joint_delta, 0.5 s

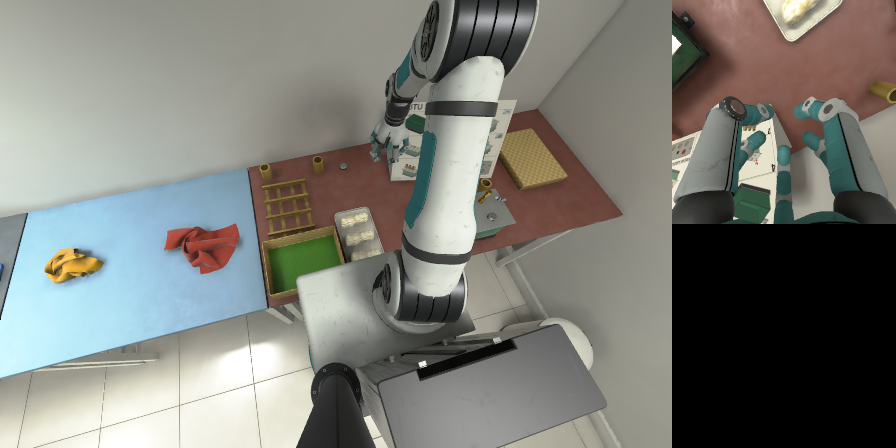R joints 18 33 108 0 39 -18, 546 -159 210, 0 0 -100, 100 0 0, 49, tips 0 -33 146, 31 -10 147, 19 26 147, -19 26 147, -30 -10 147. Torso joints 812. Base. Camera 2 169 936, 41 -12 -90, -27 -96 0

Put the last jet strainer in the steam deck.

R404612339501550590501t500500501i501500500m500500500r500500500l500500500 B500500500
